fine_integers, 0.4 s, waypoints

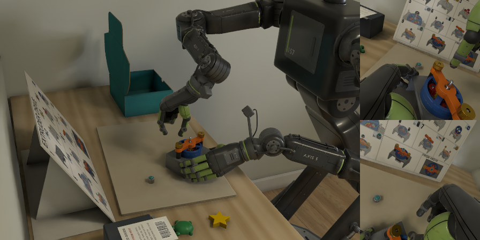R 490 12 930, 0 0 -100, 92 -40 0, 17, tips 15 24 125, 15 68 125, 7 44 74, -10 40 66, -21 39 60. L 423 49 849, 41 -74 -54, -88 -48 0, 96, tips 15 15 121, 23 -111 121, 5 -111 124, -12 -103 122, -28 -104 103. Base. Camera 826 994 1529, -30 -83 -48, -95 32 5
48966,1242,92969,-26294,-17163,-2,1695,1542,2393,12459,1537,6805,12529,668,4371,7426,-982,4017,6610,-2133,3907,5962,42318,4940,84853,20600,-12214,11347,9600,1547,1520,12062,2296,-11129,12071,515,-11087,12415,-1240,-10333,12182,-2814,-10353,10270,0,0,0

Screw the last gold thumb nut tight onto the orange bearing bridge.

50233,1871,94469,-25357,-18513,28,1863,1541,2319,12452,1537,7005,12529,665,4368,7432,-984,4022,6536,-2104,3934,5983,42324,4975,84832,20487,-12308,11214,9600,1447,421,12262,2140,-9666,12429,595,-9600,12679,-1273,-10368,12197,-2814,-10350,10273,3,-29,-1
